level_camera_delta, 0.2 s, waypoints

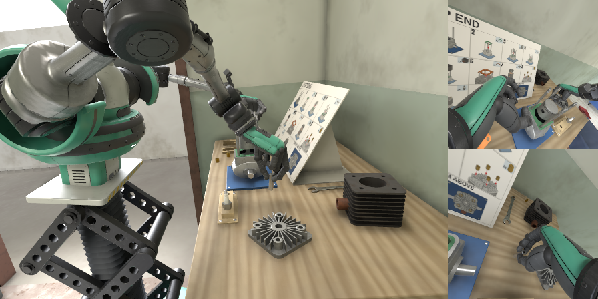R 96 273 608, -2 100 3, 96 2 -29, 3, tips 15 38 123, 24 54 125, 6 57 125, -10 43 56, -22 42 51. L 76 174 893, -16 46 -87, -98 1 18, 13, tips 17 -27 106, 17 -67 108, 6 -44 74, -10 -40 66, -22 -39 59. Base. Camera 347, -3 30 95, 100 9 0

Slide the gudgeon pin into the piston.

R509488505514511509497t501509497i499496499m500496498r500500500l501500500 L500500500500500500501t500501500i500500500m500500500r500500500l500500499 B500500500
